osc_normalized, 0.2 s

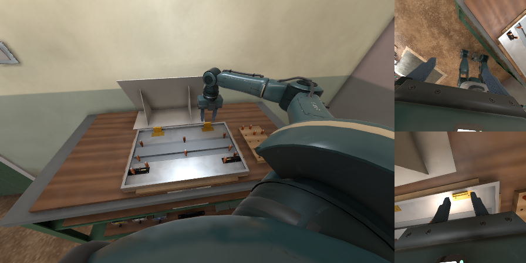R 483 -437 88, 5 0 -100, -51 -86 -2, 47. L 333 249 372, 0 0 -100, 0 -100 0, 110. Base. Head -39 42. Camera 94 -53 486, 58 -47 -67, -63 -78 0

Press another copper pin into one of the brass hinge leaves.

[-0.017, -0.011, 0.011, 0.000, 0.000, 0.000, 0.14, 0.000, 0.000, 0.000, 0.000, 0.000, 0.000, -1.00, 0.000, 0.000, 0.000, 0.000, 0.000]
